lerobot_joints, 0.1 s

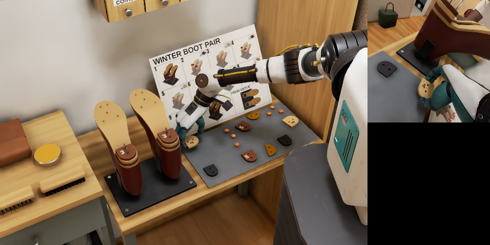R joints -5 51 66 92 -49 -67, 330 -544 791, 0 0 -100, 88 47 0, 47, tips 15 16 125, 24 78 126, 6 78 125, -10 42 60, -22 40 55. Torso joints 459. Base. Camera 368 581 1912, -1 -73 -68, -100 6 -4
{"j1.pos": -5.5, "j2.pos": 51.5, "j3.pos": 65.6, "j4.pos": 91.9, "j5.pos": -49.2, "j6.pos": -67.1, "grip.pos": 49, "thumb_x.pos": 15.2, "thumb_y.pos": 16.0, "thumb_z.pos": 124.5, "index_x.pos": 24.1, "index_y.pos": 77.5, "index_z.pos": 125.6, "middle_x.pos": 6.5, "middle_y.pos": 77.8, "middle_z.pos": 125.3, "ring_x.pos": -9.9, "ring_y.pos": 41.7, "ring_z.pos": 60.0, "little_x.pos": -21.6, "little_y.pos": 40.3, "little_z.pos": 54.6, "t1.pos": 458.7, "forward.pos": 0.0, "left.pos": 0.0, "turn_left.pos": 0.0}

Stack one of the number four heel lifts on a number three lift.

{"j1.pos": -12.5, "j2.pos": 52.9, "j3.pos": 75.0, "j4.pos": 85.1, "j5.pos": -39.4, "j6.pos": -48.1, "grip.pos": 33, "thumb_x.pos": 15.2, "thumb_y.pos": 21.2, "thumb_z.pos": 124.1, "index_x.pos": 23.9, "index_y.pos": 75.7, "index_z.pos": 125.3, "middle_x.pos": 6.4, "middle_y.pos": 75.4, "middle_z.pos": 124.8, "ring_x.pos": -10.0, "ring_y.pos": 41.2, "ring_z.pos": 60.4, "little_x.pos": -21.3, "little_y.pos": 40.4, "little_z.pos": 54.7, "t1.pos": 458.7, "forward.pos": 0.0, "left.pos": 0.0, "turn_left.pos": 0.0}
